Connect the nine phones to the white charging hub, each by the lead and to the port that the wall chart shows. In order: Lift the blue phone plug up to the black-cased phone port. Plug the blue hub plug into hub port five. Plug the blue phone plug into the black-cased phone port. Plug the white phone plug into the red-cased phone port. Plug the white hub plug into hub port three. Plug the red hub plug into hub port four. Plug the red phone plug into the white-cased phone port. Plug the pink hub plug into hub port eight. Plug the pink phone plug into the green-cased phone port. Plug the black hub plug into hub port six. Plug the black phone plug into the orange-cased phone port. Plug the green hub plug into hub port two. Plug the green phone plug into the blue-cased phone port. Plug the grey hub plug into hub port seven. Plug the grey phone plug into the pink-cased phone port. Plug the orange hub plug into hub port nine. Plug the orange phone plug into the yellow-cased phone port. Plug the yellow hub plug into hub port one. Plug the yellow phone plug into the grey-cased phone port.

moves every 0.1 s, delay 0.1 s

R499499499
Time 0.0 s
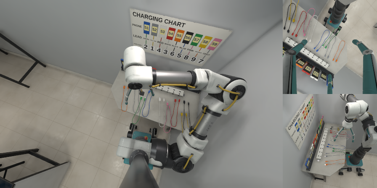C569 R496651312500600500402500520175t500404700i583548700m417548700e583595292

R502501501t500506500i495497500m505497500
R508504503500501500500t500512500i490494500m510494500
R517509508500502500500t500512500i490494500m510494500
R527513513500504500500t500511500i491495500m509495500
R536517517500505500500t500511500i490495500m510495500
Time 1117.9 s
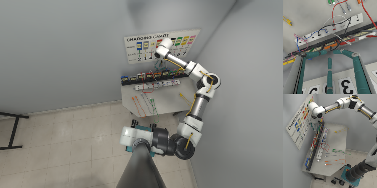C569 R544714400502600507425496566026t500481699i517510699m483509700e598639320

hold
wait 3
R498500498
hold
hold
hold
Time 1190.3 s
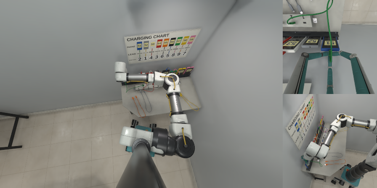C569 R459727389493593536407481531003t500491698i507508698m496503696e551661334

R498508498499498500500t502522492e502500500
R498508498499498500500t502522492
R499508498499501500500t502522492
Rt502522491
R498508498499501499500t502522491
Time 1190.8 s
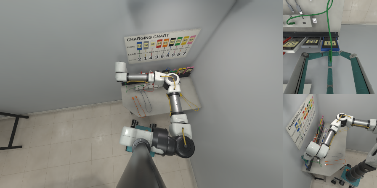C569 R459727389493593536407480532003t500491698i507508698m497503696e551661334

R498508499499499499500t502522491
Rt502522492
Rt502522492
Rt502522492
Rt502522491
Rt502522491
Rt502522491
Rt502523491i477469484m510494495
R498507498t502525490i474468482m513493494
Rt502526489i474467481
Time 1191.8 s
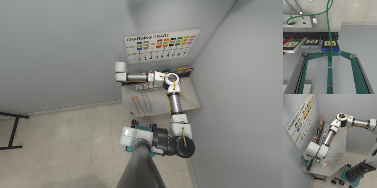C569 R459727389493593536407481532003t500491698i507508698m497503696e551661334

Rt502526489
R498508498t502526489
Rt502526489
R498508497t502526489i475466481
Rt502526489
Rt502526489
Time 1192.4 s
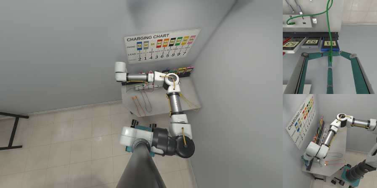C569 R459727389493593536407481532002t500491697i507508698m497502696e550661334

R498506499t502526489
Rt502526489
R498507498t502526489
R499507498t502526489m512494494
Rt502526489
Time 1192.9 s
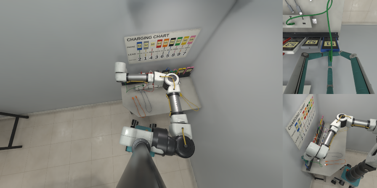C569 R459728388493593536407481532002t500491697i507508698m497502696e550661334

R498507498t502526489
Rt502526489m511494495
Rt502526489
Rt502526489
Rt502526489
Rt502526489
Rt502526489
Rt502526489
Rt502531486i467463475m513493494
R498505499t502543477i454457461m528485484
R499502499t502544475i453456458m530483482
R499500498t502540479i456456462
R499498498t502536481i457462466m526485484
R499496498t501513495i486486492m507499498
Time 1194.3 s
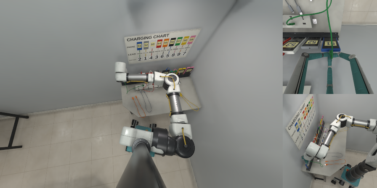C569 R459728388493593535407481532000t500494696i500506696m499499694e551661333

Rt500493503i511502504m492507505
Rt500487503i516504504m487510505
Rt500489502m486509504
Ri510501501m492505502
Ri504500500m497502501
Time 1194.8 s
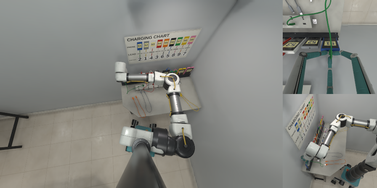C569 R459728387493593535407481532023t500482699i514510699m485508699e551661333

R499497499
R499494499
R499489499
R499485499
R499482500
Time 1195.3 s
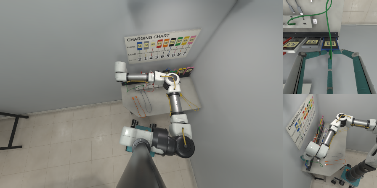C569 R459726387493593535407481532025t500481699i517510699m484510700e551660333

R499479501
R499473501
R499465501
R499462500
R499463499
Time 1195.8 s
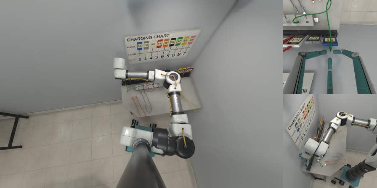C569 R459716388493593535407481532025t500481699i517510699m484510700e551655333

R499475499
R499486499
hold
hold
hold
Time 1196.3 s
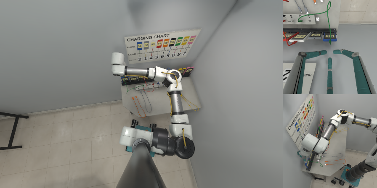C569 R459706388493593535407481532025t500481699i517510699m484510700e550650333

R504499494498500499500
R509499488495500499500e508496500
R518498478490500498500
R525498470486500497500
R530500463484500497500
R532505459485499497500
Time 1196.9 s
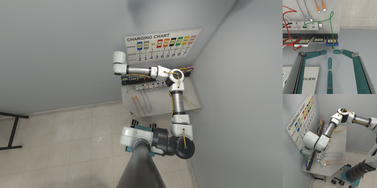C569 R465706381495596526407486534025t500481699i517510699m484510700e554648333

R535512455490497497500
R537519451494495498500
R538524447498494499500
R538527447500493500500
R536528450501493500500e549518487
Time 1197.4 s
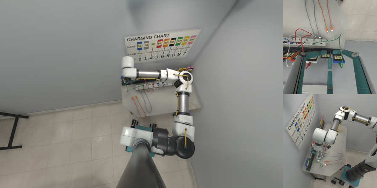C569 R480712361497599513405493531025t500481699i517510699m484510700e571653331

R533530455502493500500
R529535463504494501500
R526541471507494502500
R524548479509494503500
R523552485511494504500
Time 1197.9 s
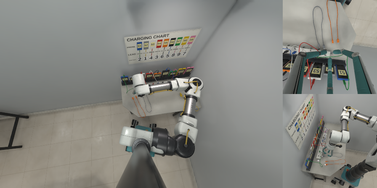C569 R494727344494598518403490521025t500481699i517510699m484510700e589663326

R520552492512495504500
R515547499513496504500
R509539509512497504500
R504533516511499504500
R502528522510500504500
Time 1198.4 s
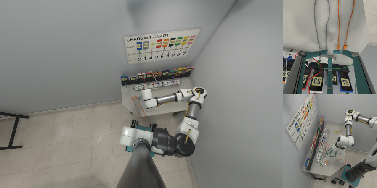C569 R502748343486593534402482511026t500481699i517510699m484510700e602680315

R501525522510500503500
R501519519508500503500
R500514513506500502500e506508493
R499508507e505503496
hold
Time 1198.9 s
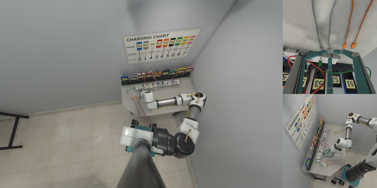C569 R502758352482587545403476508025t500481699i517510699m484510700e605688310

hold
hold
R497505505505499502500m501499500
R495511511508498504500t500504499i494497498m506496498
R494517514510497504500t500501500i499499500m500499500
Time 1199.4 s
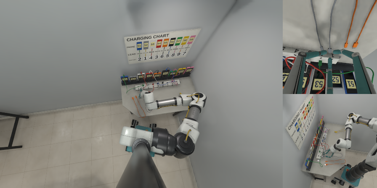C569 R502759354480585548404474507025t500481699i517510699m484509699e605688310

R495517513510497504500
R496515509t500498501m497502501
R497513503504499502500
R498509501
R498507499
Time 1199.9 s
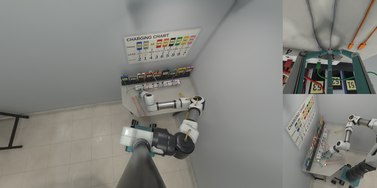C569 R500766359475579556405469501023t500482700i516509699m484509699e606695305

R499504500
hold
R499501499
hold
Rt500504500i496498500m504498500
hold
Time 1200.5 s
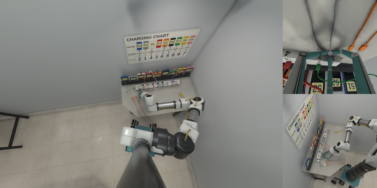C569 R500767360475578557405469501023t500483699i516509699m484509699e606697305

Rt500504500i496498500m504498500
Rt500502499i497497498m503498498
Rt500505498i492494496m507496497
Rt500508497i489492495m509494496
Rt500505499i494494498m503498499
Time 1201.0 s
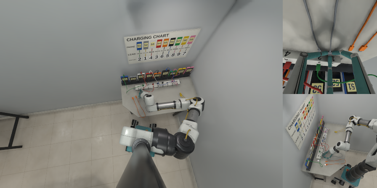C569 R500767359475579557405469501011t500486699i511508699m493504697e606697304

Rt500502499i499495499m497502501
R499497500
R499493500
R499486499
R499477499
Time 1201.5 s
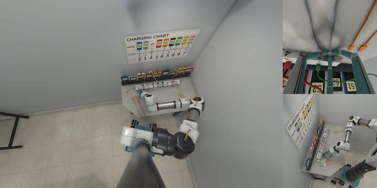C569 R500766359475579556405469501013t500486698i513508699m492505697e606696305

R499477499
R499484499
hold
hold
hold
